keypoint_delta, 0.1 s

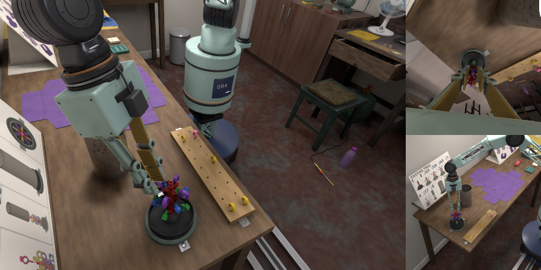R -74 430 323, 33 94 -9, 27 0 96, 26. Base. Camera 579, 6 67 74, 100 -8 0

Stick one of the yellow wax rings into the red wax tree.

R485485506 B500500500
